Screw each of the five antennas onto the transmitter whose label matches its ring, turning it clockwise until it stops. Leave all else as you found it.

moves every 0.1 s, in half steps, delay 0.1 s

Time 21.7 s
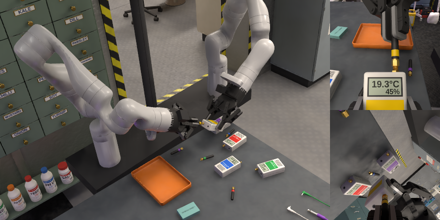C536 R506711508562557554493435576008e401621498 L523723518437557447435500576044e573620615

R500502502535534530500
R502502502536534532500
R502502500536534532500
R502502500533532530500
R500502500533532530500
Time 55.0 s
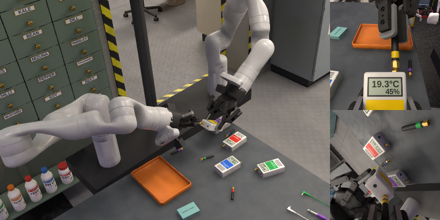C536 R505711507563557553429570509019e379681453 L522723518437557447435500576044e573620614

R500500502456460466500
R500500500462464468500
R500500500471472475500
R500500502485486489500
R502500502496498498500
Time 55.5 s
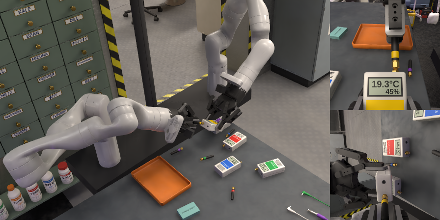C536 R505711508562557553456582463019e383691449 L522723518437557447435500576044e573620614

hold
R500500500500500500481
hold
hold
hold
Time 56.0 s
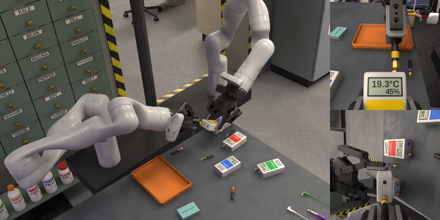C536 R505711508562558553456582462012e383691449 L522723518437557447435500576044e573620614

hold
hold
R500500500504504504500
R500500500517516515500
R500500500529528525500
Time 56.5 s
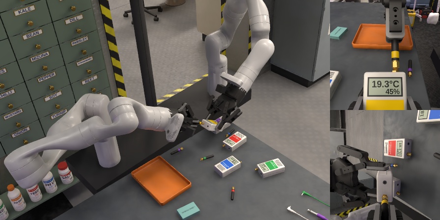C536 R505711508562558553453582467008e382689449 L522723518437557447435500576044e573620614

R500500500538536532500e479444523
R498500500544540536500e481438527
R500500500544542538500
R500500500544542540500
R500500500546542540500
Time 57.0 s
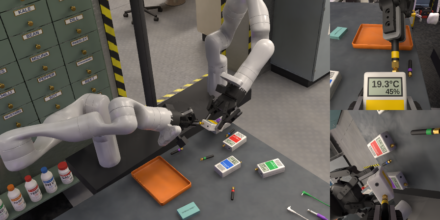C536 R505711508562558553425563519008e378673456 L522723518437557447435500576044e574620614

R500500500546544540500
R500500500548546540500
R500500500548546542500
R500500500550546544500
R500500500550546544500
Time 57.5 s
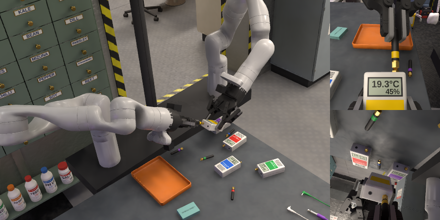C536 R505711508562557553430510571008e377658465 L522723518437557447435500576044e574620615

R500500500550548544500
R500500500550548544500
R500500500550548544500
R500500500550548544500
R500500500548546544500
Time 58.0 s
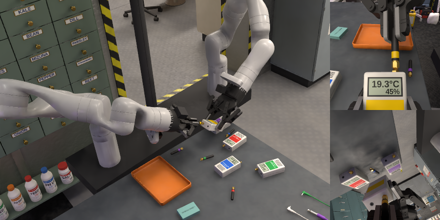C536 R505711508562557553471454584008e380647473 L522723518437557447435500576044e573620614

R500500500548546542500
R500500500546544542500
R500500500546542540500
R500500500544542538500
R500500500542542538500
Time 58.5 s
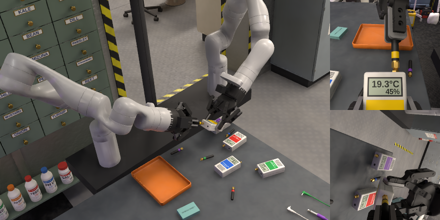C536 R505711508563557553534418547008e387632485 L522723518437557447435500576044e573620614

R500500500542540538500
R500500500542538536500
R500500500540538536500
R500500500540536536500e525478527
R500500500540536534500
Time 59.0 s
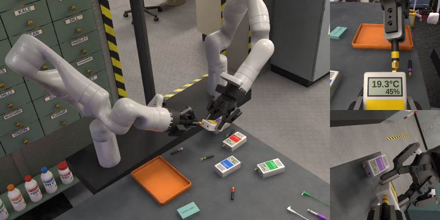C536 R505711508563557553570429494008e394624494 L522723518437557447435500576044e573620614

R500502498540538534500e538474534
R500500500540538536500e554464549
R500500500540536536500e560466551
R500500500538536534500e560472547
R500500500538536534500e554476543
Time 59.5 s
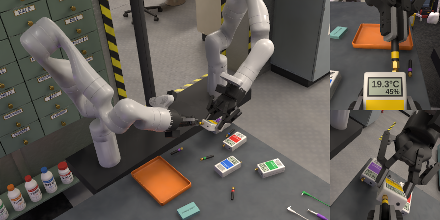C536 R505711508563557553577468445008e408617504 L522723518437557447435500576044e573620614

R500500500540536536500e550482538
R500500500538536534500e546486532
R500500500536534532500e539490528
R500500500536534532500e537492524
R500500500538534532500e535494520
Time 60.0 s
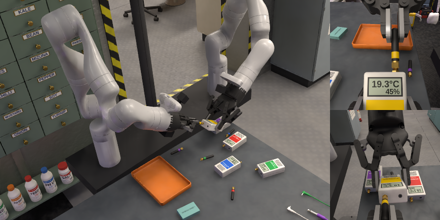C536 R505711508563557553555516418008e420613513 L522723518437557447435500576044e573620614

R498500500536534532500e533496518
R500502500535532530500e533496518
R500500500535532530500e533498516
R500500500535532530500e531498517
R500500500535532530500e529500515
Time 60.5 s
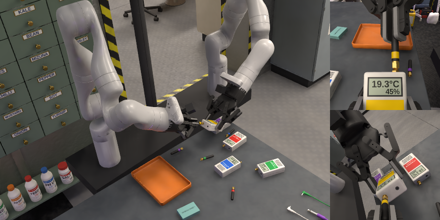C536 R505711508562557553520554418008e427613517 L522723518437557447436500576044e573620614

R500500500535532530500e529500513
R500500500535532530500e531502515
R500500500535532528500e531502515
R500500498535532528500e531504513
R500500500535532530500e533504512
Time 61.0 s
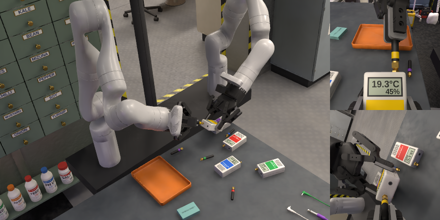C536 R505711508563557553474579445008e437613521 L522723518437557447436500577044e573620614

R500500500533532530500e529504511
R500500500533530528500
R498500500527524521500
R498500498512512509500
hold
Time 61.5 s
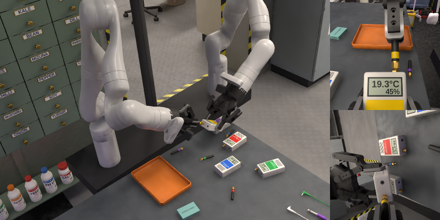C536 R505711508562557553444580479008e441614523 L522723518437557447436500577044e574620614

hold
R498498498500500500516
hold
hold
hold
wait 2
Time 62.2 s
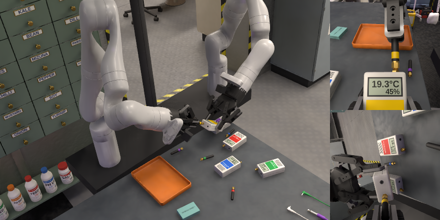C536 R505711507563557553444580480022e441614523 L523723518437557447435500576044e574620614

hold
R496496498 L500500502
R492492492 L502502504
R483484485 L506506506
R477478479496496498500 L508510506502500498500
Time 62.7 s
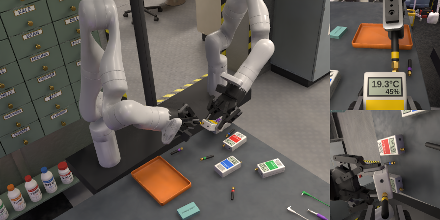C536 R504710506562557553444580480024e440613523 L523724519437557447435500576044e574620615

R477482479486488491500 L500514502508502492500e476494493
R483488487477480483500 L490514494513502483500e443488489
R488492491475478481500 L483510489515502479500e429486489
R490494494479478485500e482498495 L485510489517502477500e429488487
R492496492479480487500e478498493 L485510489517502477500e433492485
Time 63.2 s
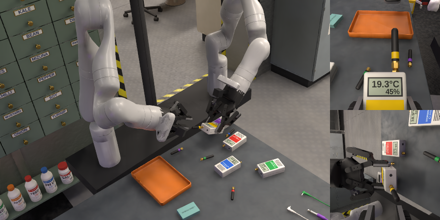C536 R499706502562559552458581459024e436613523 L521727518444569454437500577044e561618611

R492496492479482485500e478496495 L483510489515502479500e435496483
R492496494479482483500e478496495 L485512489517502477500e433502479
R492496492477480483500e476498495 L483514487519502475500e431506475
R492496492475478483500e476498497 L481516487519502475500e428512469
R490494492473476481500e474498495 L483518489517502477500e436516467
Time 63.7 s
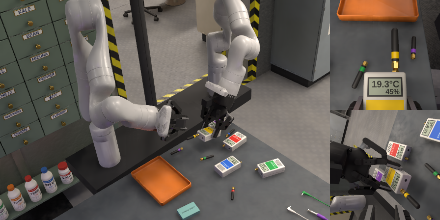C536 R496704500561560552480574436024e430612521 L517731514459586468438500579044e543619605

R488492491467470478500e470498493 L486522491515502479500e452520466
R485492489463464474500e466498494 L488530493513502481500e464522466
R485494487463462474500e466500492 L492532494508502490500
R485494487467466476500e468500494 L496530498
R490496492475476483500e480500497 L500524500
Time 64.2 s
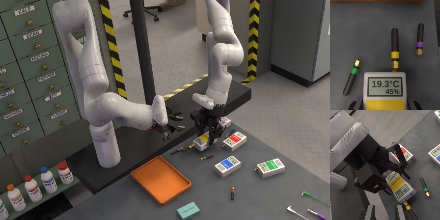C536 R493703497559563550520549415024e421611519 L514738512472594479440500580044e535624597

R494498496486486491500 L500518502
R500498498494494496500 L502508500
L500502500500500500520
hold
hold
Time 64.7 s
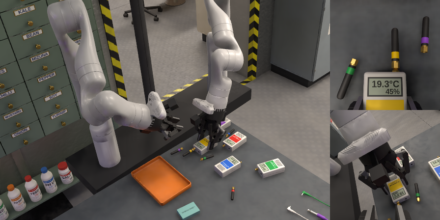C536 R492702496559564550531539413024e420611519 L514741512472594479440500580044e535624596

L500500500
hold
hold
hold
hold
R500500500498496496500 L504490502
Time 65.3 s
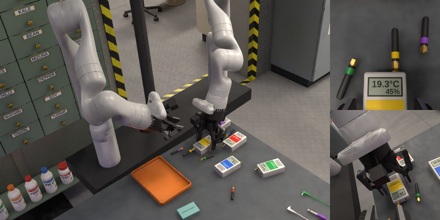C536 R492702496559564550531539413024e420611519 L514741512472594479440500580064e535624596

R502500498492492492500 L508476506
R506500496481482487500 L514458505500498500500
R510498494473470477500 L516456499502494500500
R512498489467464472500e485504483 L519470471502486500500
R512498489463460470500e471506479 L521488439502476498460
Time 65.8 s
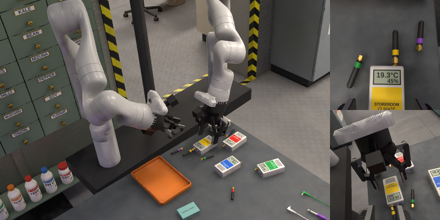C536 R493702495559564550550519416024e418612517 L517732512473594478437500578064e536622600

R512498489461460470500e465508476 L526498411502466498500
R512498489463460470500e463510472 L531498388500458500500
R512498489463460470500e461512470 L533498386498456500500
R514498489463460470500e458516466 L533498388496456500500
R512498489465462472500e454520460 L529496391494458500500
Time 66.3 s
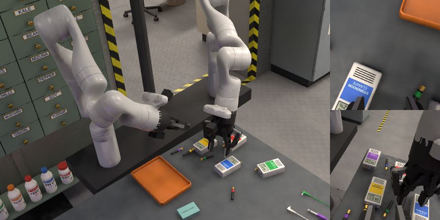C536 R497701492558565549578473444024e408615509 L526731485483594471413500550033e531636582

R512498489465462472500e456522460 L529500395496460502500
R512498491465460470500e471518469 L522500417496468502500
R512496489465460470500e483514475 L517500445496478500500
R512496491465460470500e487514477 L507498470496490500500
R514500489463460470500e487514475 L503500488496496500500
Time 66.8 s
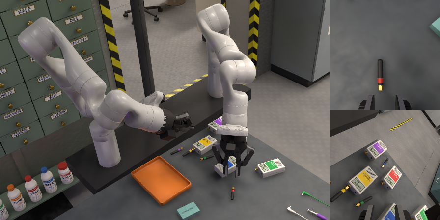C536 R500700489558565549578438492024e400620500 L532730463491593465403500523024e530650569

R514498489463460470500
R512498491463458470500 L500498500
R512498489463458470500
R514498489463458470500
R514498491463458470500
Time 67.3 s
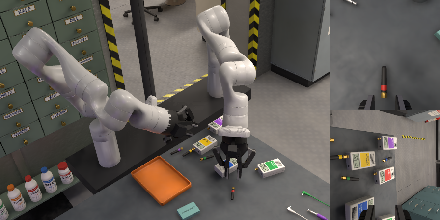C536 R503700486557566548549425544024e397625492 L532730463492593463402500522024e530649570

R514498491465460472500
R510498492471466475500 L500500500
R508500494479476481500
R504500496488486491500
R502498498494494496500
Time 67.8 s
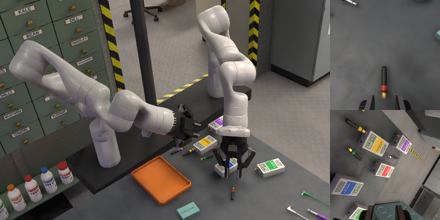C536 R506700484557566548513434574024e395629486 L532730463492593463402500522024e530649570

hold
hold
R498502502496496498500 L502506500
R500500502492488492500e489510488 L502512498500502500500
R500500500481478483500 L500524494
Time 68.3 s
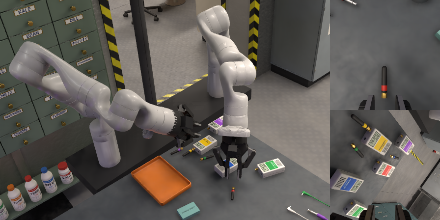C536 R506700484557567548508437577024e395630485 L532731462492593463402500522024e530650570

R500502496471468475500 L497534486
R500500502469462473500 L497540484
R500500500471464475500 L499538484
R500498498477474481500 L498526490500500500500
R500500500485484489500 L496514496
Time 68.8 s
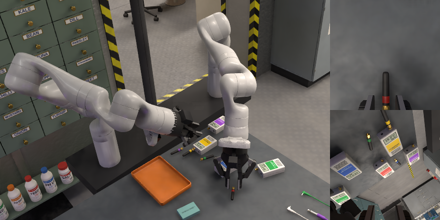C536 R506700484557567548471461587024e391636479 L532740459491593464403500522024e530656565

R500500500494492494500 L498504498
hold
R500500500
L500500500500500500476
hold
